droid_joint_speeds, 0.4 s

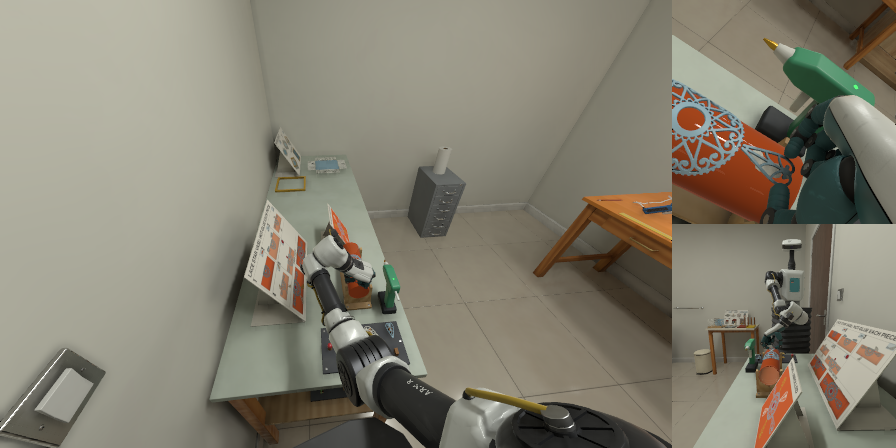R joints 34 -6 60 -42 -100 105, 524 -283 116, 7 -1 -100, -26 -97 -1, 14, tips 17 26 106, 17 66 108, 6 43 69, -10 41 61, -22 40 55. Torso joints 433. Base. Camera 75 -32 769, 74 -27 -61, -34 -94 0

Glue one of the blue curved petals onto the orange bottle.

[0.00, 0.00, 0.01, 0.00, -0.01, -0.01, 0.92, 0.000, 0.013, 0.002, 0.000, -0.014, 0.000, 0.000, 0.000, 0.014, 0.000, -0.003, 0.015, 0.001, -0.003, 0.011, 0.000, 0.000, 0.000, 0.000]
